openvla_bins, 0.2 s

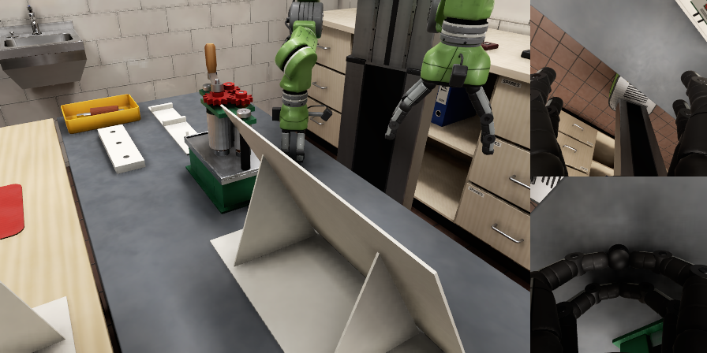R 71 -49 1025, 1 85 52, -10 52 -85, 16, tips 18 -16 130, 18 17 130, -18 6 131, -18 -5 131. L 287 -69 658, 1 85 52, -93 -19 32, 126, tips 18 74 147, 18 -74 147, -18 -74 147, -18 74 147. Base. Camera 1345, -1 -85 -52

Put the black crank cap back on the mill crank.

128 123 124 128 128 128 3 128 132 125 128 122 123 128 123 123 128 133 122 128 128 128 128 128 128 255 128 128 128 128 128 128 128 128 128 128 128 128 128 128 128
